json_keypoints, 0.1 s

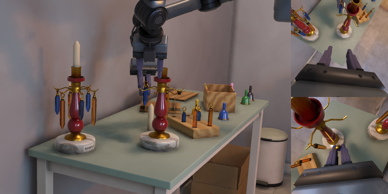R 509 26 177, -26 50 -83, 88 47 1, 15. L 414 290 295, 14 -53 -84, -97 -25 0, 46. Base. Camera 21 1584 518, 29 -93 -22, -95 -31 4
{"right": {"points": [540.4, -34.7, 276.1, 494.0, 17.4, 176.9, 524.7, 33.6, 177.2]}, "left": {"points": [396.8, 353.4, 395.4, 381.4, 282.0, 294.6, 445.7, 298.7, 294.8]}, "base": [0.0, 0.0, 0.000]}

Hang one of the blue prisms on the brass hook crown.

{"right": {"points": [529.0, -28.3, 270.1, 484.2, 24.8, 171.0, 511.5, 39.2, 171.2]}, "left": {"points": [397.1, 353.5, 395.5, 381.7, 282.0, 294.7, 445.9, 298.7, 294.9]}, "base": [0.0, 0.2, 0.000]}
